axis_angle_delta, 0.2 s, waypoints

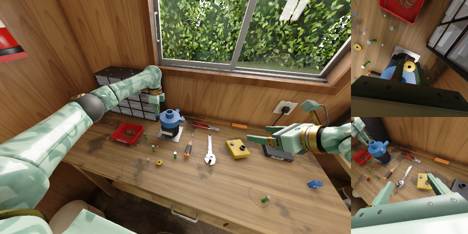R 486 -187 251, 56 51 -65, 67 -74 0, 90. L 601 279 157, 0 0 -100, 98 22 0, 27. Base. Head 17 41. Camera 129 25 575, 72 22 -66, 29 -96 0

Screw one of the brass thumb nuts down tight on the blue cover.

right position: 0.0 0.0 0.0
left position: -0.1 -0.1 -0.1; rotation: -0.02 0.01 -1.00 31.0; gripper: 1.8
base: 0.0 0.0 0.0
